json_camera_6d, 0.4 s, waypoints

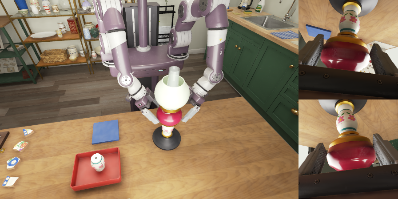R 42 63 747, 64 68 37, 26 -64 72, 94. L 141 58 752, -60 74 31, 39 61 -69, 94. Base. Camera 1525, 0 -74 -67
{"right": {"position": [0.042, 0.063, 0.747], "rotation": [-0.728, 0.362, 0.583, 0.258, -0.643, 0.721], "gripper": 0.094}, "left": {"position": [0.141, 0.058, 0.752], "rotation": [0.699, 0.296, 0.651, 0.387, 0.610, -0.692], "gripper": 0.094}, "base": [0.000, 0.000, 0.000]}

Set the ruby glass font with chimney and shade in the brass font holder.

{"right": {"position": [0.038, 0.062, 0.747], "rotation": [-0.720, 0.380, 0.580, 0.239, -0.649, 0.722], "gripper": 0.094}, "left": {"position": [0.144, 0.056, 0.754], "rotation": [0.693, 0.312, 0.650, 0.372, 0.618, -0.693], "gripper": 0.094}, "base": [0.000, 0.000, 0.000]}
